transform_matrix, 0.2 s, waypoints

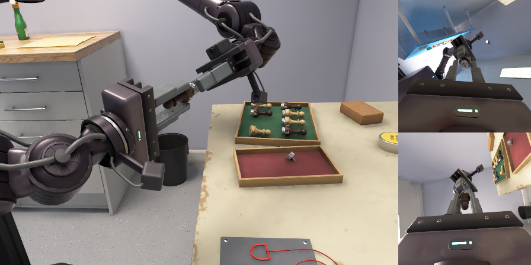R 444 285 193, -11 99 12, -17 10 -98, 26. L 439 323 198, 14 -98 -13, 88 6 46, 31. Camera 803 -10 350, -67 61 -43, 69 72 -5
right matrix: 0.979 -0.170 -0.113 0.444 0.131 0.097 0.987 0.285 -0.157 -0.981 0.117 0.193; gripper: 0.026
left matrix: 0.448 0.884 0.136 0.439 0.181 0.059 -0.982 0.323 -0.876 0.464 -0.134 0.198; gripper: 0.031

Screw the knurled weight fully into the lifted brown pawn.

right matrix: 0.941 0.318 -0.116 0.444 0.066 0.162 0.984 0.286 0.332 -0.934 0.132 0.194; gripper: 0.000
left matrix: -0.021 0.991 0.132 0.440 0.131 0.133 -0.982 0.322 -0.991 -0.003 -0.133 0.198
